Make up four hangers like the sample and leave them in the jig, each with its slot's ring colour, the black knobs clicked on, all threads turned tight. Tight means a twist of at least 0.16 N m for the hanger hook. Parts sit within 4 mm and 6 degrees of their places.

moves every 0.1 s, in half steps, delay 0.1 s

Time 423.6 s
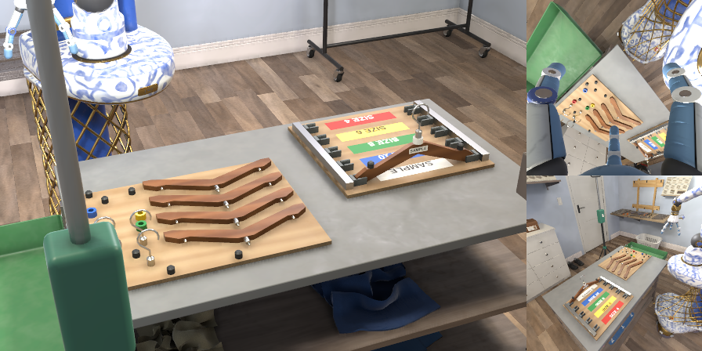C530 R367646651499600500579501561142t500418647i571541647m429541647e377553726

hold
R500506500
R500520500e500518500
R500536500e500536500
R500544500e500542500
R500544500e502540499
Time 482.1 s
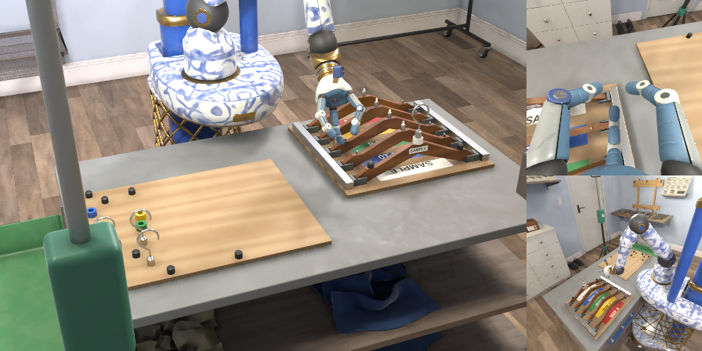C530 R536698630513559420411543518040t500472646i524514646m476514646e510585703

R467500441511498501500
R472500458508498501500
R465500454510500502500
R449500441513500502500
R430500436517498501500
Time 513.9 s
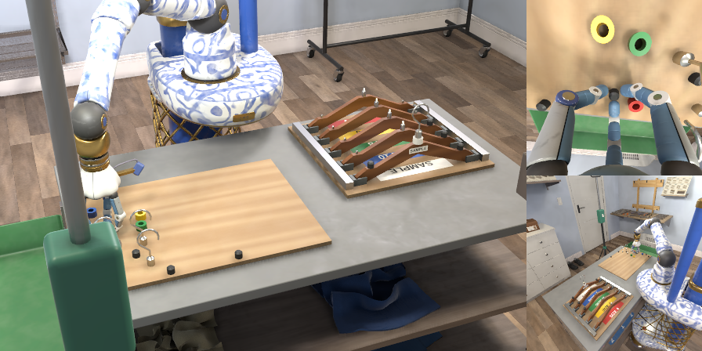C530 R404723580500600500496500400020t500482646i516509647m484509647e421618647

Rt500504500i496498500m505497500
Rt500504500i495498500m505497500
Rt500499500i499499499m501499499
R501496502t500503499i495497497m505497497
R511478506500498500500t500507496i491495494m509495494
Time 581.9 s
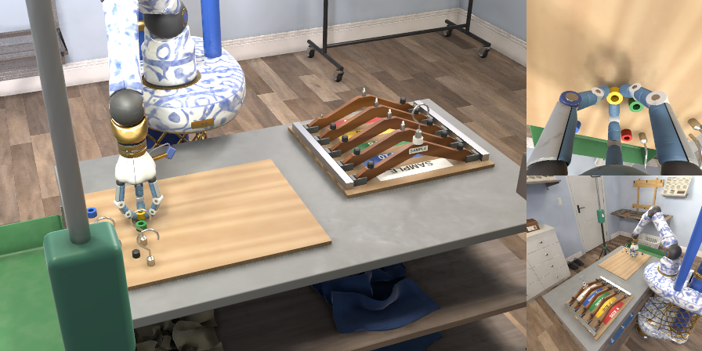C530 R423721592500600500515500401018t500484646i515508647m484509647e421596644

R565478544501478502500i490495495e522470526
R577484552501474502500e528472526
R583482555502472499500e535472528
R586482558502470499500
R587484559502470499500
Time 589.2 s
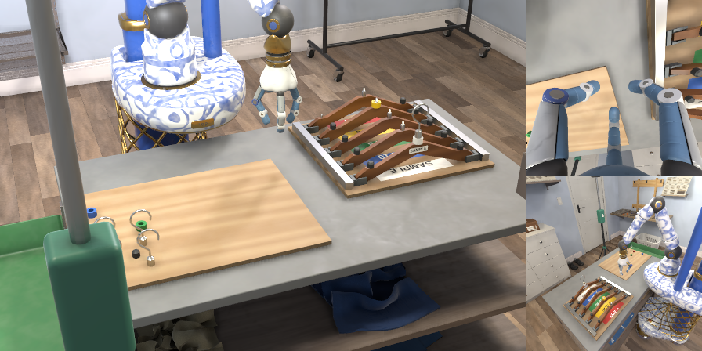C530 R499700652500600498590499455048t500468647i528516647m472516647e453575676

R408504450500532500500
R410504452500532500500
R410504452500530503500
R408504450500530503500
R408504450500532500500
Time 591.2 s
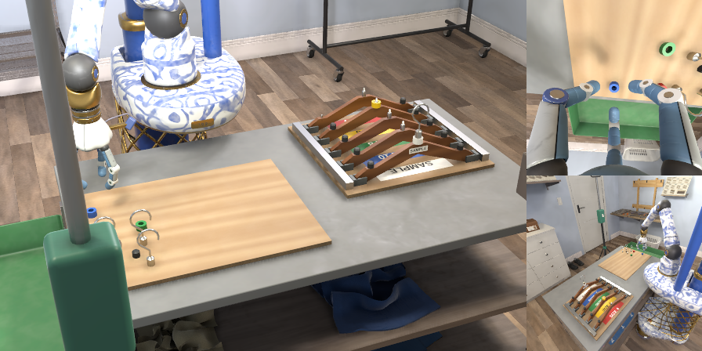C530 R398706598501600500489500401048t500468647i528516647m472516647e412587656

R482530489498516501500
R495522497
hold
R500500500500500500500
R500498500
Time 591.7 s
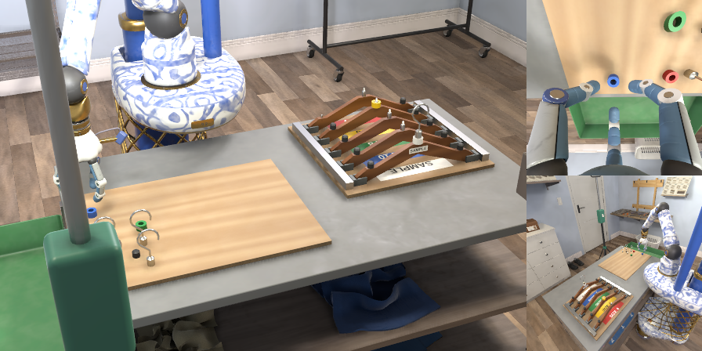C530 R394711596500600500480500402049t500468647i528516647m472516647e410591652

hold
hold
hold
R501522502t500503500i497498500m503498500
R501542502t500505500i495497500m505497500
R501548502t500505500
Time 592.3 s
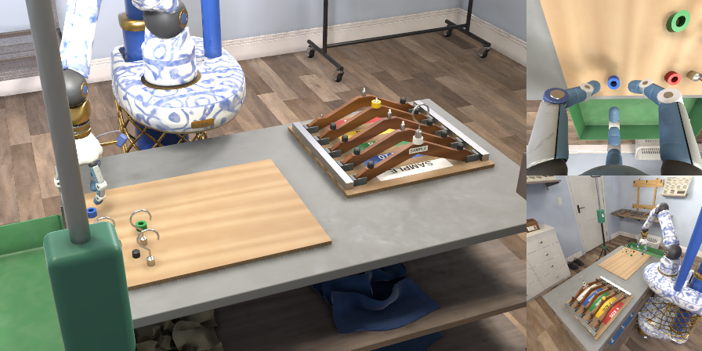C530 R394714596500600500480500402046t500469647i527515647m473515647e410592651

R501542502t500505500i495497500m505497500
R500532500t500505500i495497500m505497500
R500520500t500505500i495497500m505497500
R500510500t500505500i495497500m505497500
Rt500505500i495497500m505497500
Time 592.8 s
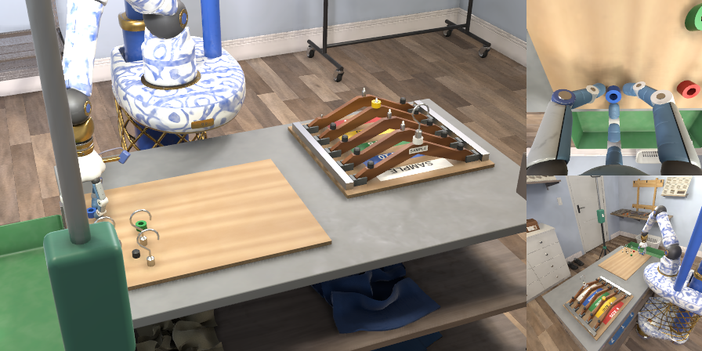C530 R394723596500600500480500402030t500477647i520511647m480511647e408598646

Rt500505500i495497500m505497500
Rt500505500i495497500m505497500
Rt500501500i498499499m502499499
Rt500503498i494497497m506497497
R501496502t500507496i490494494m510494494
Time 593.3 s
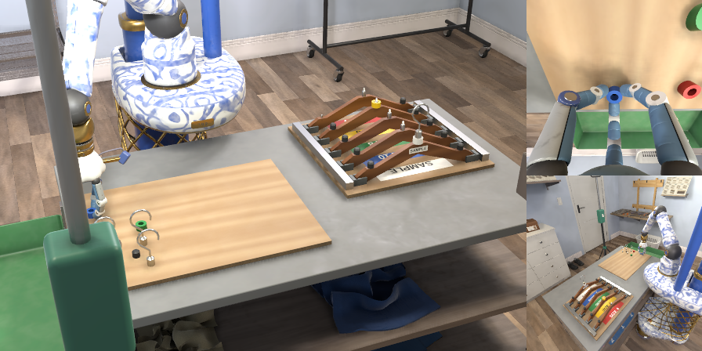C530 R394723596500600500480500402020t500481647i516509647m484509648e408598646

R510478505t500509496i488493494m512493494
R522462507500496500500i489494494m512494494
R547466514500492500500
R572478522500488500500
R588482527501486502500
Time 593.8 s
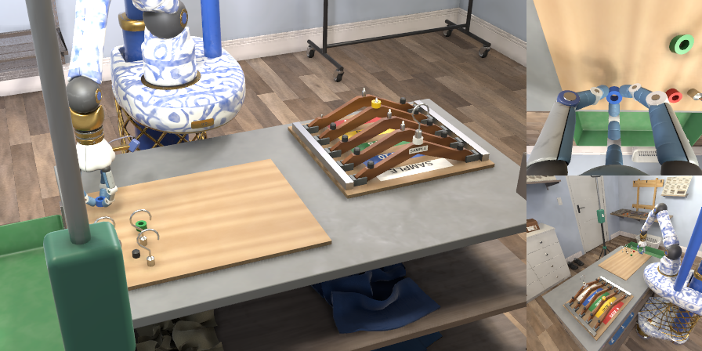C530 R402717599500600500484500401018t500483646i515508646m485508647e412593649

R594484532501486502500
R597486532500484500500
R599486530502484499500
R597484529502484499500
R596484530502484499500
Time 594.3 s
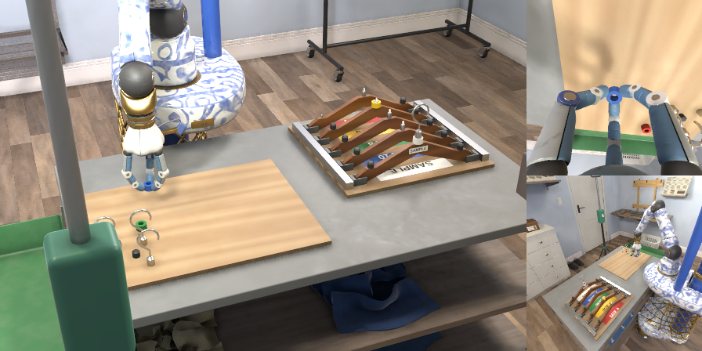C530 R429713607499600500499500400018t500483646i515508646m485508647e426585655

R597486532502484499500
R597486532500484500500
R599484530500484500500
R597486532502484499500
R596486530502484499500
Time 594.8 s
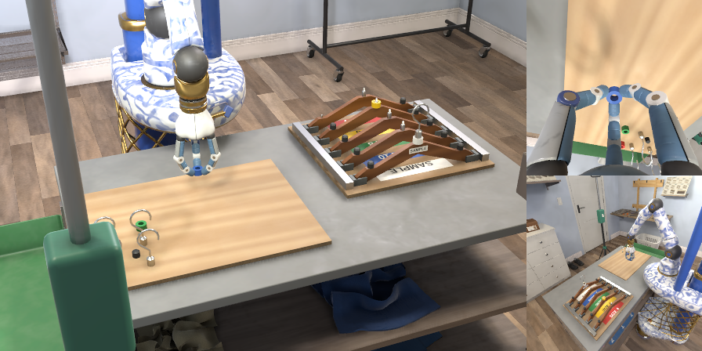C530 R456708615499600500514500401018t500483646i515508646m485508647e439581661

R597486529502484499500
R599484530500484500500
R597484532500484500500
R597486532500484497500e531504508
R596486530502484499500e530506503
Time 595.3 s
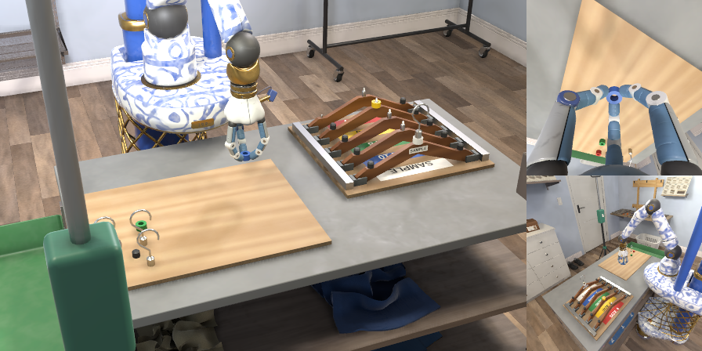C530 R484704624499600500530500404018t500483646i515508646m485508647e451580666

R596484530502484499500
R599486530500484500500
R599486530499484498500
R596486530500484497500
R596484530502484499500
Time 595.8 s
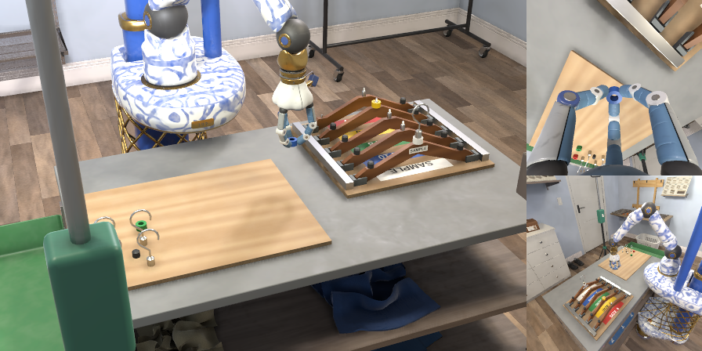C530 R511700633499600500544500410018t500483646i515508646m485508647e461582668

R597486532500484500500
R597486532500484500500
R596484530500484497500
R597484529500484497500
R599486530500484500500
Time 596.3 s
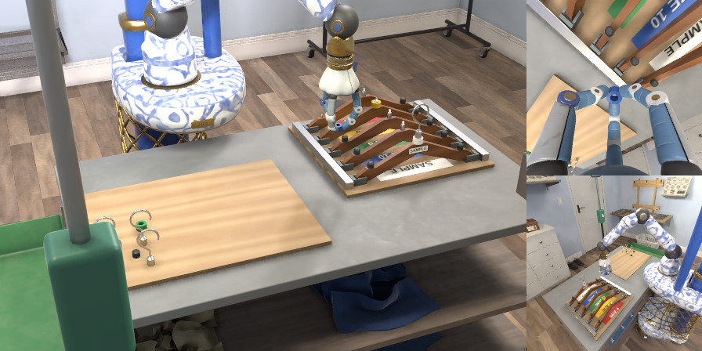C530 R538696641500600500557500418018t500483646i515508646m485508647e474589669

R597486532500484500500
R596486530500484497500
R596486530500484497500
R595486529499486498500
R582490527499486498500
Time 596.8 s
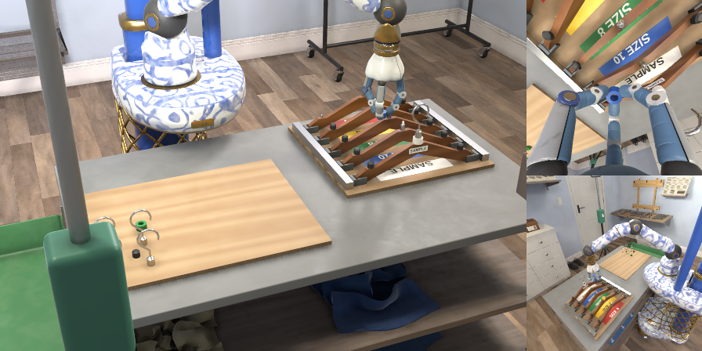C530 R566692650499600501569501428018t500483646i515508646m485508647e490602671

R565498520500488497500
R542514511500490497500
R521526506499492498500
R507518502
R502506499
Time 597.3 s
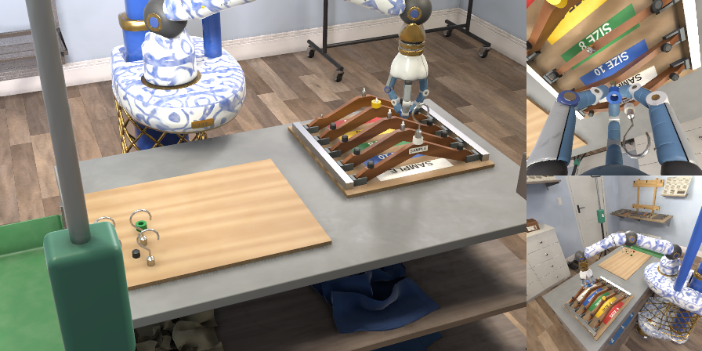C530 R578695654499600500576500435018t500483646i515508646m485508647e502617675

hold
hold
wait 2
Ri489495495m511493494
hold
hold
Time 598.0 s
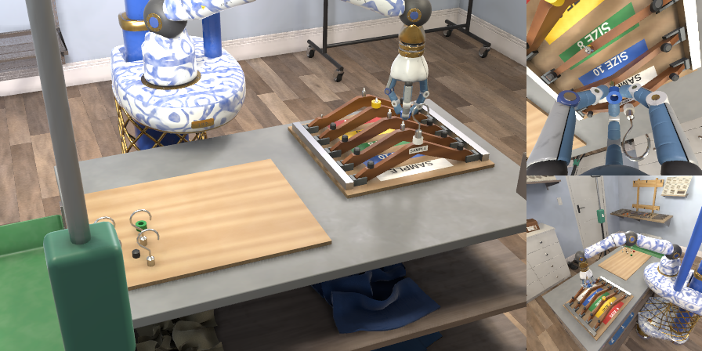C530 R578695653500600500576500435018t500483646i514508646m485508647e502617675

R494502500
R492508499
R494510500
R499510498
R500514500500500503500
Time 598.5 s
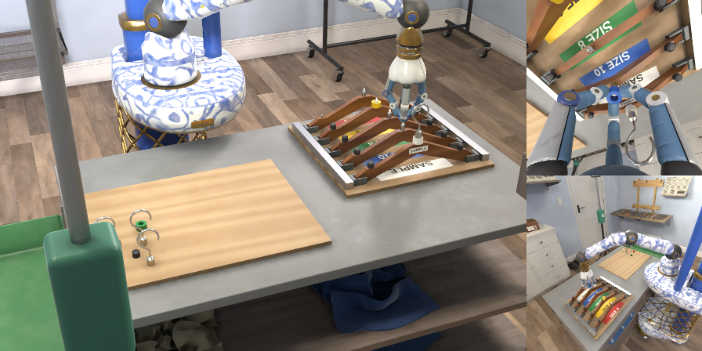C530 R577697653500600500576500435018t500483646i514509646m485508647e501616675

R500516500
R500518500
R498516501
hold
R500502500
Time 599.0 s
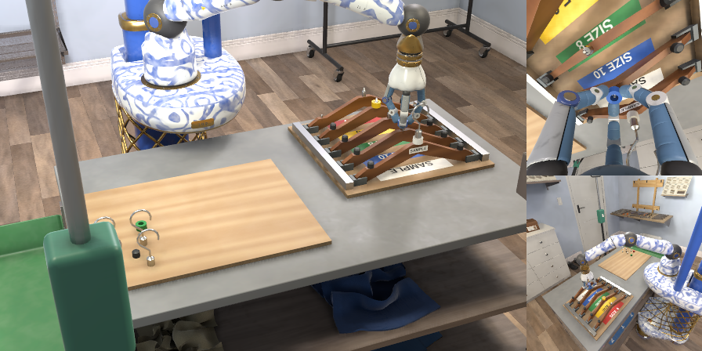C530 R577701653499600500576501435018t500483646i514509646m485508647e502619675

hold
Ri490494495m512494494
R500500500t500506497i493495496m509496495
R500508500t500502499i497498499m503498499
R500514500t500499500i500501500m499500500
R500512500t500499500i501501500m499500500
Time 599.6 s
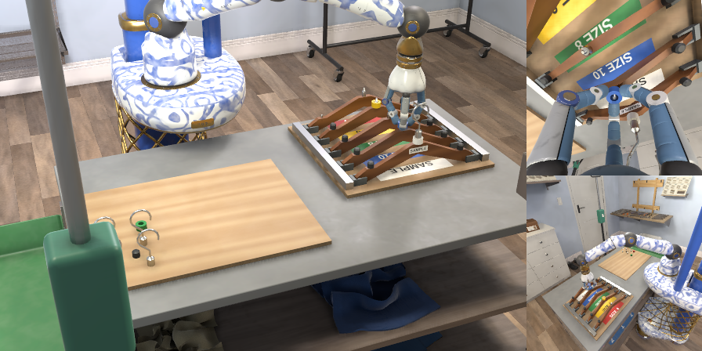C530 R577702653499600500576501435019t500482646i515508647m485508647e502619674

R500506500t500498500i501501500m498501500
Rt500498500i502501500m498501500
R500498500t500495500i505503500m494503500
R500494500t500489500i510506500m491506500
R497488500t500489500i510506500m490506500
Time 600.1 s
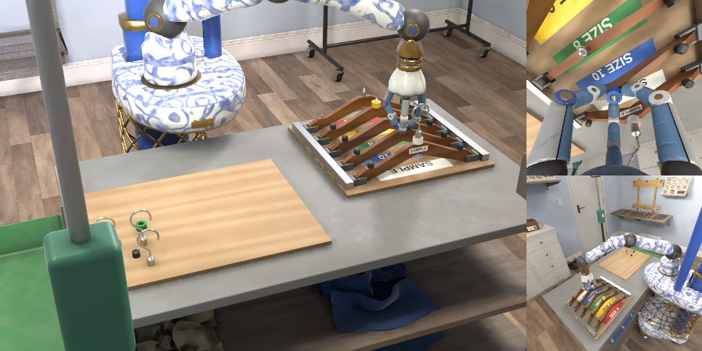C530 R577704653499600500576501435029t500477646i519511647m480510647e503620674

R492470497
R481452493500502500500i504502500
R459456483500506500500
R435466472500512500500
R417472463500514500500
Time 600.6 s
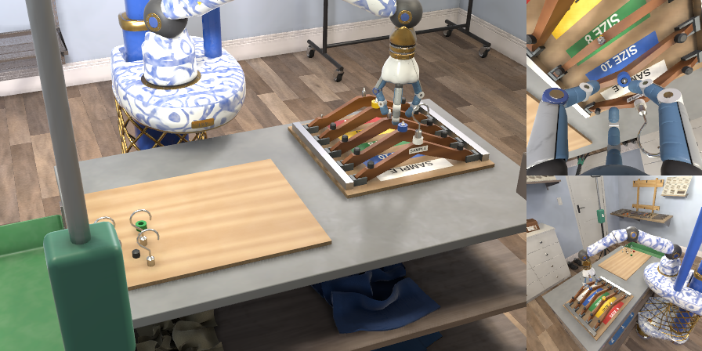C530 R571695650499600499573500432049t500468646i528516647m472516647e498611673

R410472462500514500500e433432479
R408474459501514502500
R406476457501514502500
R408480459501516502500
R406486457501516502500
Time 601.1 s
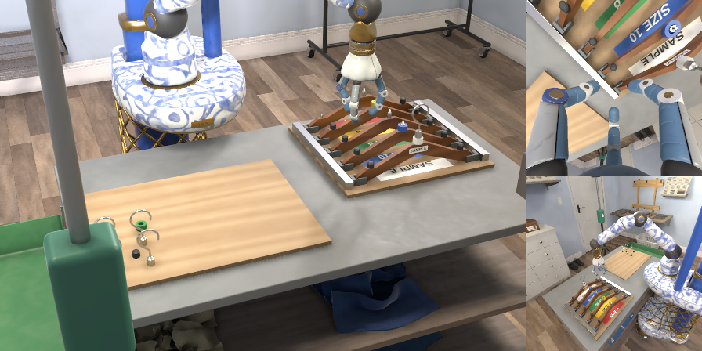C530 R545688639500600500563500423049t500468646i528516647m471516647e479593669

R408492456501516502500
R408494456498516501500
R406500457498514501500
R405506456501514502500
R408512453501516502500
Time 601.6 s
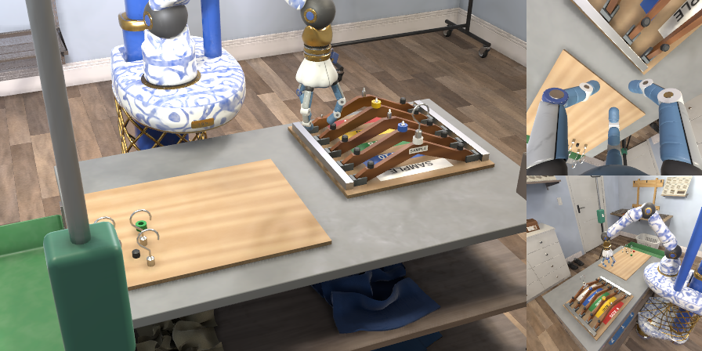C530 R519687627500600499551499414049t500468646i528516647m471516647e464583669

R409514454500516500500
R408518456500514500500
R409518454501514502500
R411518453500516503500
R409520454498516501500
